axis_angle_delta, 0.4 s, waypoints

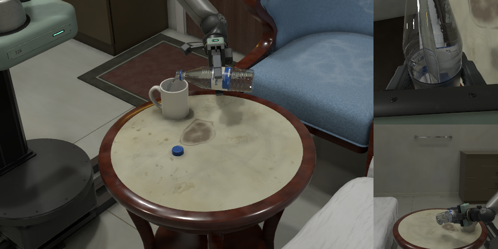R 581 298 672, 65 -70 -31, -17 26 -95, 60. Camera 1498 -808 1545, -56 60 -57, 75 66 -4

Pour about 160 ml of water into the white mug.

position: 0.0 0.0 0.4; rotation: 0.25 -0.97 0.00 1.4; gripper: 5.1
